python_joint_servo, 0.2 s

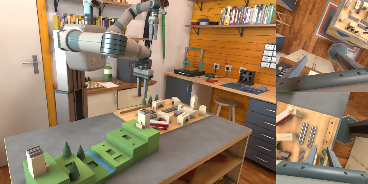R joints 91 29 -100 121 -94 81 28, 476 -80 107, -1 0 -100, -89 45 0, 41. L joints -5 124 30 119 -50 92 -140, 388 401 435, 0 0 -100, 0 -100 0, 128. Torso joints 782. Base. Camera 835 -1153 470, -32 90 -29, 94 35 4
right.servo_j([1.583, 0.514, -1.747, 2.109, -1.640, 1.414, 0.491])
right.gripper.move(0.041)
left.servo_j([-0.086, 2.160, 0.518, 2.078, -0.870, 1.602, -2.442])
left.gripper.move(0.128)
torso.move(0.782)
base.move(0.000, 0.000, 0.000)

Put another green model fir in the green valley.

right.servo_j([1.563, 0.418, -1.745, 2.054, -1.654, 1.405, 0.534])
left.servo_j([-0.086, 2.162, 0.520, 2.076, -0.867, 1.603, -2.442])
torso.move(0.781)
